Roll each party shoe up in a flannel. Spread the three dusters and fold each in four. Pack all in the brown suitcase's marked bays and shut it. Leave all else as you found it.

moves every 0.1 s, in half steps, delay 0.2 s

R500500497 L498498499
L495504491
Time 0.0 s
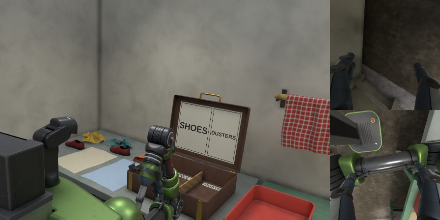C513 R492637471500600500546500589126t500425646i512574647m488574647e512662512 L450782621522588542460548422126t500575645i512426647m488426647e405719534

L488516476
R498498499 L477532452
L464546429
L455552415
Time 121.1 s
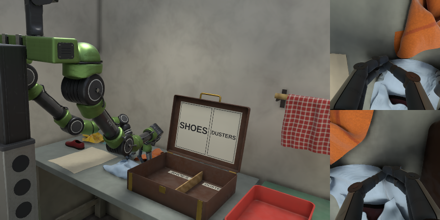C513 R478682654501600501581500442000t500494643i512503644m488508645e452620566 L452681678501600501581500442000t500504644i512499646m488498645e379617624

R489470484512500491500 L488470483512500491500
R488472483512500491500 L486472482512500491500
R488476486512500491500t500507497 L489476484511500493500
R490480487508500493500m500493497 L491482488509500495500
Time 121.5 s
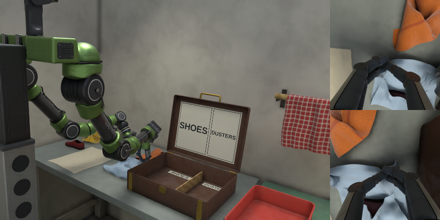C513 R477677652504600507581500442000t500494643i512503644m488507645e449624561 L451676675504600507581500442000t500504644i512499646m488498645e374622619

L495488494505500496500
R498494496501500498500 Li500507496
Ri500496498
hold
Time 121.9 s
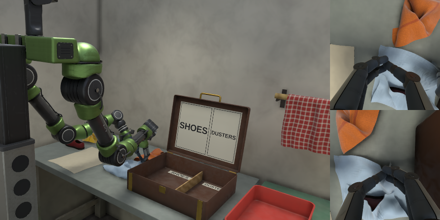C513 R475673650508599512581500442000t500494643i512503644m488507645e447628556 L449673673508599513581501442000t500504644i512499646m488498645e371626614

Lt500494497i500505497m500505498
Lt500500501i500501500m500500501
Lt500501500i500499500m500499500
hold
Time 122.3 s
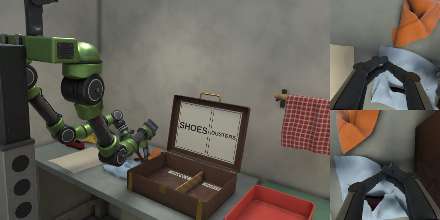C513 R475673650509599512581500442000t500494643i512503644m488507645e447628556 L449673674508599512581500442000t500504644i512498645m488498645e371626614

hold
R498502499 L501500498t500505501i500495501m500495501
R500506500499500502500 L503502500497500500500t500515502i500485501m500484502
R500510503496500502500 L506502499496500502500t500521502i500480501m500484501
R504512505495500504500 L507504501494500505500i500480500m500480500
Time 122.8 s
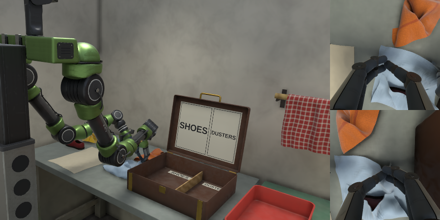C513 R475673650509599512581500442000t500494643i512503644m488507645e447628556 L449673674508599512581500442000t500508644i512495646m488495646e371626614

R504514505494500505500 L507506501494500505500t500511500m500487500
R504516505494500505500 L509506502494500505500
R504516505494500505500 L509504502494500505500
R504516505494500505500 L509504502494500505500
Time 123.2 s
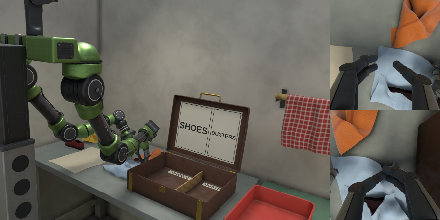C513 R476676651506599509581500442000t500494643i512503644m488507645e448626558 L451674674506599509581500442035t500527646i512475647m488475647e373624616

R502514507494500505500 L509504502492500504500
R502516507494500505500 L508506499492500504500
R502516507495500504500 L509504502495500504500
R504514505495500504500 L507504501495502504500
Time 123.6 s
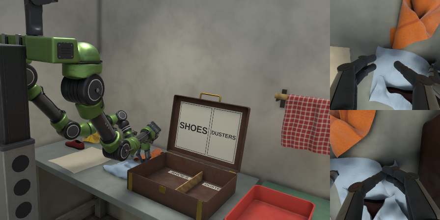C513 R477679652503600505581500442000t500494643i512503644m488507645e450624561 L452675674503600504581500442038t500529646i512473647m488473647e376621619

R502512504495500504500 L507504501495502504500
R502508504 L506502499
hold
R500502500499500502500 L501498498
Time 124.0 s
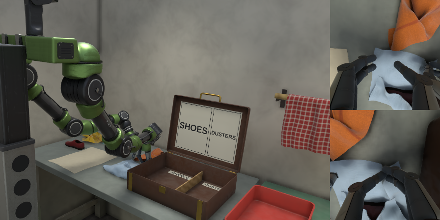C513 R477682653501600501581500442000t500494643i512503644m488507645e452621565 L454676675501600501581500441039t500529646i512473647m488473647e378618622

hold
hold
hold
hold
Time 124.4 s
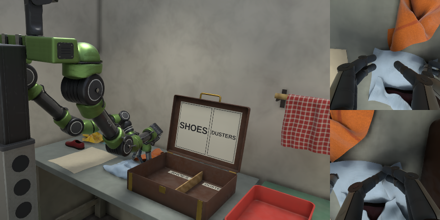C513 R477682654500600500581500442000t500494643i512503644m488507645e452620566 L454676675500600500581500441039t500529646i512473647m488473647e379617623

L498504499t500498500i500501500m500501500
L499510502t500495498i500503499m500504499
L499520502499498502500t500498500i500502500m500502500
L499526502t500499500m500501500
L499530502
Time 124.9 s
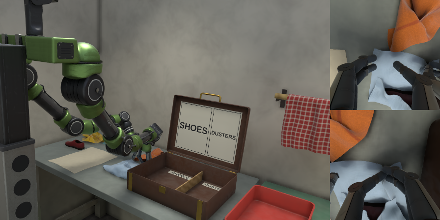C513 R477682654500600500581500442000t500494643i512503644m488507645e452620566 L454677675500600500581500441034t500526645i512474646m488475646e379617623

L500530503
L500524503
L499518502
L497510500
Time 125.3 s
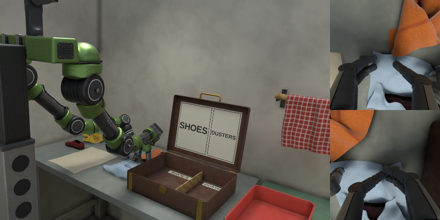C513 R477682654500600500581500442000t500494643i512503644m488507645e452620566 L454683675500600499581500442034t500526646i512475647m488475647e380616624

L498504499
hold
hold
hold
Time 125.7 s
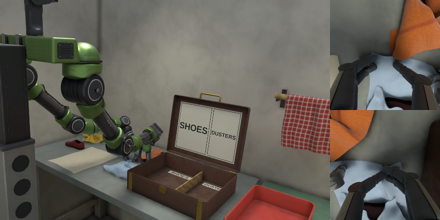C513 R477682654500600500581500442000t500494643i512503644m488507645e452620566 L454685676500600500581500442034t500526646i512475647m488475647e381615625

L498502499
L498504499
L498508499
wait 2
Lt500501500m500499500
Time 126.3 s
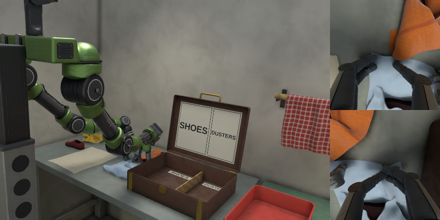C513 R477682654500600500581500442000t500494643i512503644m488507645e452619566 L455685676500600500581500442034t500526645i512475647m488475647e381614625

L497506498
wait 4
Lt500496500i500505500m500504500
L498506496
hold
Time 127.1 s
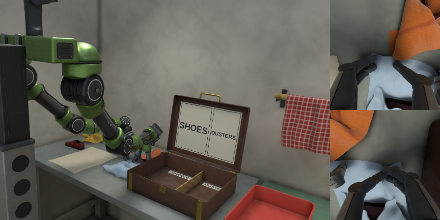C513 R477682654500600500581500442000t500494643i512503644m488507645e453619566 L455685676500600500581500442034t500526645i512475646m488475646e381614625

Lt500496500i500504500m500504500
Lt500496501i500504501m500504501
hold
Lt500496500i500504500m500504500
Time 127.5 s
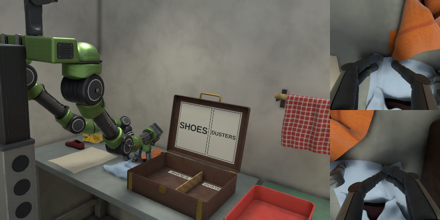C513 R477682654500600500581500442000t500494643i512503644m488507645e453619566 L455685676500600500581500442026t500522645i512480646m488479646e381614625

Lt500495500i500505500m500505500
Lt500495500i500505500m500505500
Lt500496500i500505500m500505500
Lt500496500i500505500m500505500
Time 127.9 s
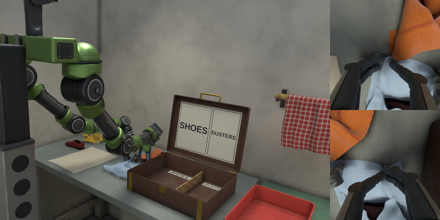C513 R477682654500600500581500442000t500494643i512503644m488507645e452619566 L455685676500600500581500442017t500517645i512484646m488484646e381614625

Lt500496500i500505500m500505500
Lt500496500i500504500m500504500
L497508498t500496500i500504500m500504500
Lt500496500i500504500m500504500
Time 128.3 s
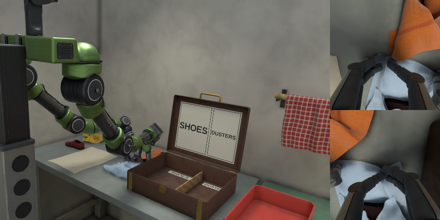C513 R477682654500600500581500442000t500494643i512503644m488507645e453619566 L455685676500600500581500442006t500512645i512490646m488490646e381614625

Lt500501500i500505500m500504500
L495506496i500505500m500505500
Li500506500m500505500
Li500506500m500505500
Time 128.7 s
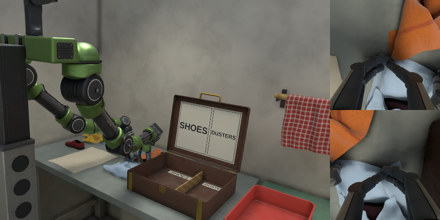C513 R477682654500600500581500442000t500494643i512503644m488507645e452619566 L455685676500600500581500442001t500511646i512493647m488492647e381614625

Li500502500m500503500
Lt500494498i500504498m500504498
Lt500488496i500507496m500508496
Lt500485494i500510495m500510495
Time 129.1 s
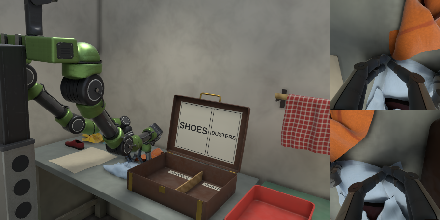C513 R477682654500600500581500442000t500494643i512503644m488507645e452619566 L455685676500600500581500442000t500514646i512497647m488496647e381614625

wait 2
L498506496
hold
L498508496
L499508494
L499506494
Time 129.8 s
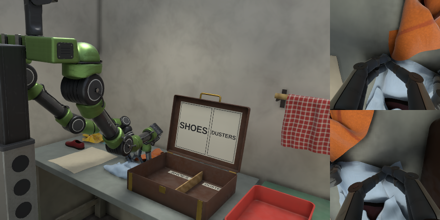C513 R477682654500600500581500442000t500494643i512503644m488507645e452619566 L455685676500600500581500442000t500511645i512498646m488498646e381614625

hold
L499506494
hold
L499508494
L499508494
L499506494
hold
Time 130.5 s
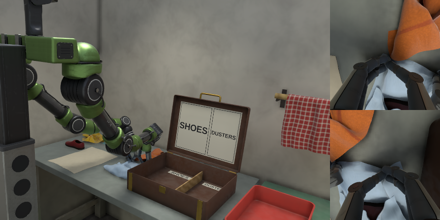C513 R477682654500600500581500442000t500494643i512503644m488507645e452619566 L455685676500600500581500442000t500511645i512498646m488498646e381614625

hold
hold
hold
L498508496
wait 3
R500494497 L496502495
R498490496 L495494494
R495482494501502498500 L495484491
R493476492 L493472489501502498500
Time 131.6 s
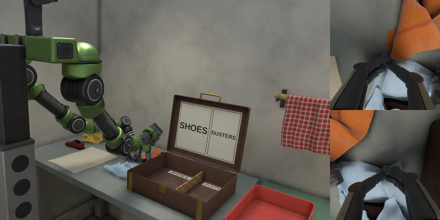C513 R477682654500600500581500442000t500494643i512503644m488507645e452619566 L456685675500600500581500442000t500511645i512498646m488498646e382614625

R491472488504500495500 L490464487505502496500
R490472487506500495500 L487462485506500495500
R488474486508500493500 L486464482509500495500
R488474486511500493500 L486466482511500493500
